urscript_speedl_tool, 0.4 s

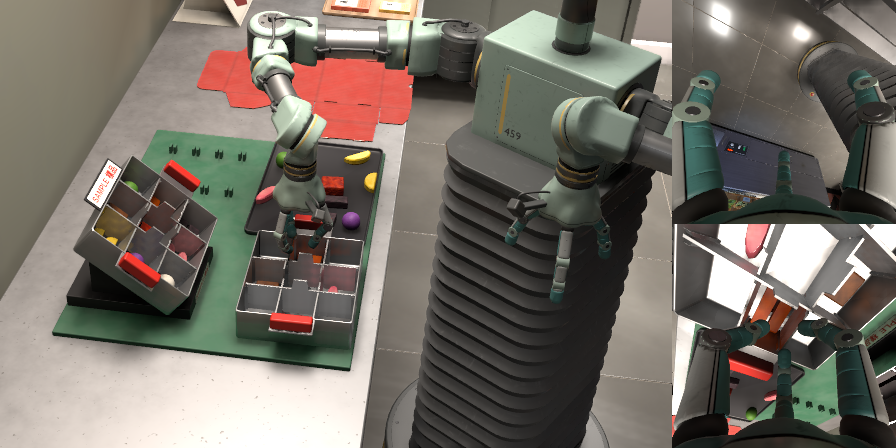R -20 1166 1534, 0 100 0, -99 0 11, 38, tips 0 -27 147, 23 13 147, -23 14 147. L 378 948 1219, 0 100 0, -76 0 65, 142, tips 0 82 147, 71 -41 147, -71 -41 147. Base. Camera 1259, 3 59 81, 100 -4 0

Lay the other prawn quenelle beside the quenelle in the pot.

speedl(in_tool([-0.009, 0.001, -0.037, 0.00, 0.00, 0.00]), a=5) # right
rq_move(186) # right
set_thumb([0.000, 0.000, 0.000]) # right
set_index([0.000, 0.000, 0.000]) # right
set_middle([0.000, 0.000, 0.000]) # right
speedl(in_tool([0.000, 0.000, 0.000, 0.00, 0.00, 0.00]), a=5) # left
rq_move(0) # left
set_thumb([0.000, 0.000, 0.000]) # left
set_index([0.000, 0.000, 0.000]) # left
set_middle([0.000, 0.000, 0.000]) # left
set_base([0.000, 0.000, 0.000])
